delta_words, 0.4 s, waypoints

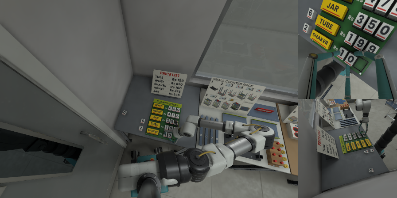R 160 1121 233, -32 94 9, 91 33 -25, 52, tips 0 -34 199, 26 17 199, -27 18 199. Base. Camera 1154, 0 89 46, 100 1 0

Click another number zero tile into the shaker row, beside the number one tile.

R left 5 up 16 near 11 tipnear 2 tipright 7 open 3t500500500i503500500m498500500 B500500500
